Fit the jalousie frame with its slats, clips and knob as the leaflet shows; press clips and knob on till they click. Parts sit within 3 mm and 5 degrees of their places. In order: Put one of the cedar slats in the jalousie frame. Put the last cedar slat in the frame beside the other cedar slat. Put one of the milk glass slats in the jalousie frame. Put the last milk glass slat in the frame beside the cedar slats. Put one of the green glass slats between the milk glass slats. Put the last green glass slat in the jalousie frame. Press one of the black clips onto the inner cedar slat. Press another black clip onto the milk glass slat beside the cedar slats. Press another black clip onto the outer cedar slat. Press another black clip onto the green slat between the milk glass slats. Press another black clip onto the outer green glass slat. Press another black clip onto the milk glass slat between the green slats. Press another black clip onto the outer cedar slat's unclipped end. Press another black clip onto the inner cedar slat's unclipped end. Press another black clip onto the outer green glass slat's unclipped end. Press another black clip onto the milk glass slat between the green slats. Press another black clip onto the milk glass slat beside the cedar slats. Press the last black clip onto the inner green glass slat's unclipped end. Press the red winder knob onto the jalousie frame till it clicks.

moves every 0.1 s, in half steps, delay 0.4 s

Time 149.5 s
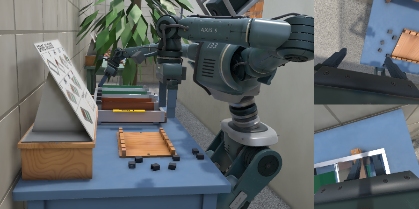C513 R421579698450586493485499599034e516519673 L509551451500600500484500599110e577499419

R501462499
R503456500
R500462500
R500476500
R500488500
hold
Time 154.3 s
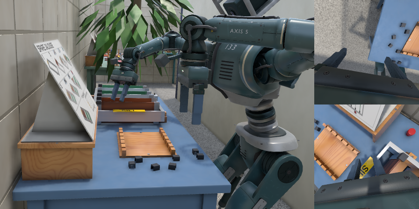C513 R462572569478587456411499545034e518508651 L523551439500600499484501599110e592499408

R534510365499468501500e453508392
R534510365499468501500
R534510368499470501500
R534510368500470500500
R532516370500468500500
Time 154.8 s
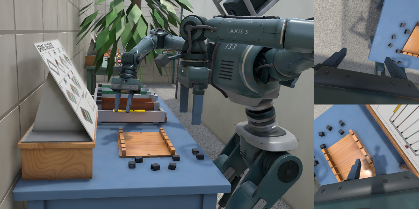C513 R471575533492587452401500516034e501506627 L523551439500600499484500599110e592499408

R530524378497470500500
R523544407497478500500
R513562441499488501500
R504558474499494501500
R498540493
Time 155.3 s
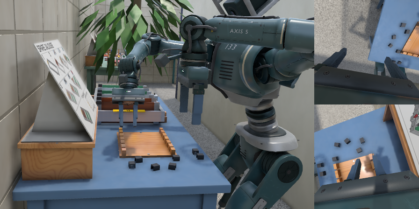C513 R480578497507587452401500487034e494513594 L523551439500600499484501599110e592499408

R496520502
hold
hold
hold
hold
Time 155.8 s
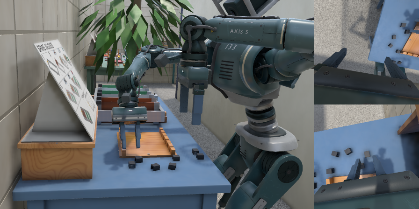C513 R484591482513587452403500475034e495525579 L523551439500600499484500599110e592499408

hold
hold
R499500501
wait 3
R501506496
R502514491501498501500
R506528484
R506538478
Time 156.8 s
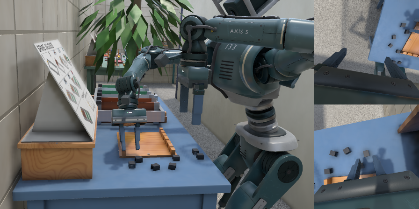C513 R484592482512587452403500475034e495525579 L523551439500600500484500599110e592499408

R506540478
R505532483
R504524487
R501518490500500500466
hold
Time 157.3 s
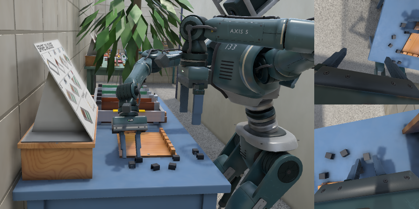C513 R485598479512587453403500474034e497528575 L523551439500600500484500599110e592499408

hold
hold
hold
hold
hold
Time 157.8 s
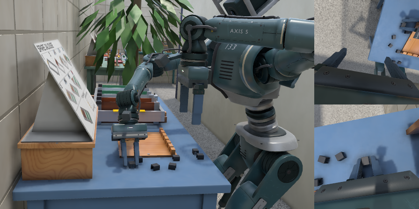C513 R485603476512587452403499474018e498532571 L523551439500600499484500599110e592499408

hold
R502492504
R501476511
R496444513e490454520
R495416514e488438525
R491402524500504500500e486436536
R486406542500510500500e487438553
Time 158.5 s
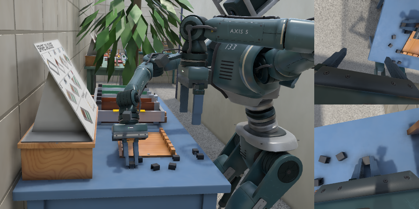C513 R485602477512587453403500474018e498532572 L523551439500600500484500599110e592499408

R475430578500518500500
R465460612501526499500
R458480629501532499500
R457486634501534499500
R458488635500532500500
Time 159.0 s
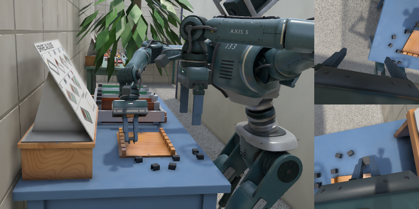C513 R483579485509587452402499479018e494514586 L523551439500600500484500599110e592499408

R459488634500532500500e531476615
R457488634501534499500e539478609
R455488635501534499500e546488604
R457488636500532500500e553496600
R458488635501532501500e555498588
